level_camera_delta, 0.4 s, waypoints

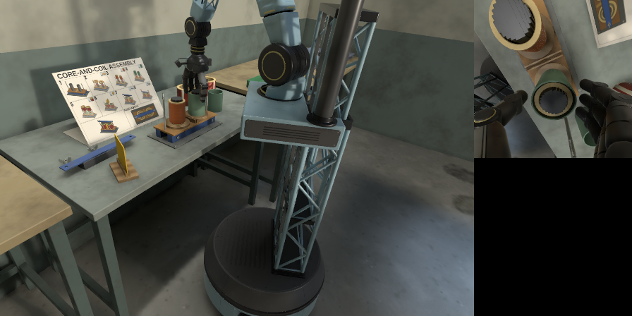R -148 448 1265, -1 100 1, -50 -1 87, 99, tips 0 -61 176, 30 58 178, 0 62 179, -30 58 178. Base. Camera 1394, 4 53 85, 100 -8 0

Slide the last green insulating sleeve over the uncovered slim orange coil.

R503438508500500500499t500498500i500502500m500498500r500502500 B500500500
